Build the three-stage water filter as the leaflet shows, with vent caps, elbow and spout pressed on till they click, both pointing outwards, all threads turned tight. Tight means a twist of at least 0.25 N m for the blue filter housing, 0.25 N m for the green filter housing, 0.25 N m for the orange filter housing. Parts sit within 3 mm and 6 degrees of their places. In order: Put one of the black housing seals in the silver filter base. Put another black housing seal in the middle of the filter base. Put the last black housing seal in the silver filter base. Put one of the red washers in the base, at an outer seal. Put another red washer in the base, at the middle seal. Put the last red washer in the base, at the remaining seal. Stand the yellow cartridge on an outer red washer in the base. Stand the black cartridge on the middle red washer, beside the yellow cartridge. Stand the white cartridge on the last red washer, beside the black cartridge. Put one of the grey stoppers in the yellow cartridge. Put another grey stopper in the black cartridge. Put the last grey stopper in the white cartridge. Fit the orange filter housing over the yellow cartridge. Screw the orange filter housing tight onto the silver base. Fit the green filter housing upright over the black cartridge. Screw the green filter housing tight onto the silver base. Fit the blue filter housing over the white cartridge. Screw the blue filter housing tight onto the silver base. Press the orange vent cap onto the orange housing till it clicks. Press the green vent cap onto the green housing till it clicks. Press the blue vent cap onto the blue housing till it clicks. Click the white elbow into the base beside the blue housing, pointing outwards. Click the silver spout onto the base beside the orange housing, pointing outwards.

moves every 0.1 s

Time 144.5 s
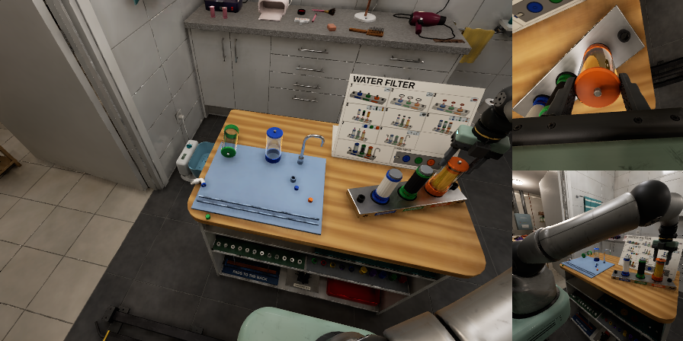C550 R650639367500600500583500445056e625574281

R500500500500551500500
R500500500500552500500
R500500500500553500500e495491502
R500500500500553500500
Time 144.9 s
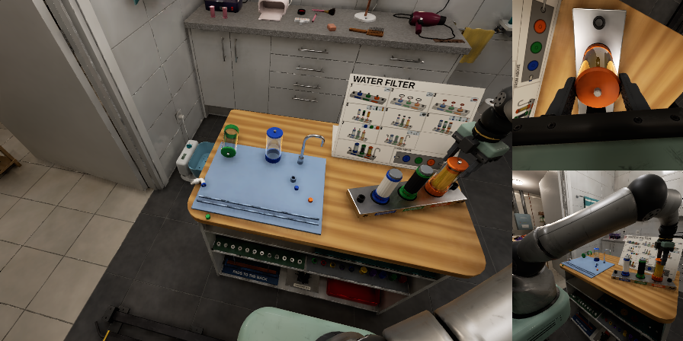C550 R650640367500600500517500401056e623571281

R500500500500553500500
R500500500500553500500e494492504
R500500500500552500500
R500500500500552500500
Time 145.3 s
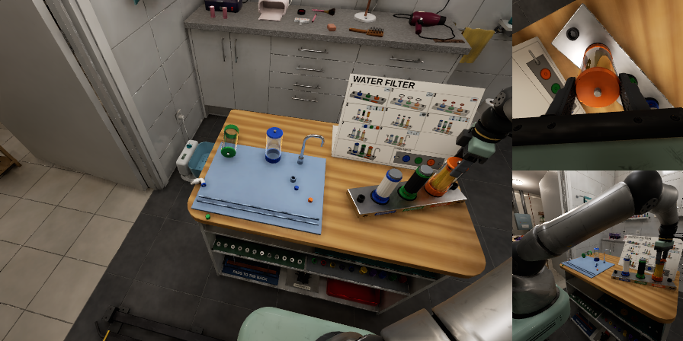C550 R650640367500600500440500420056e620567283

R500500501500553500500e493493505
R500499501500553500500
R500499501500553500500
R500499501500553500500
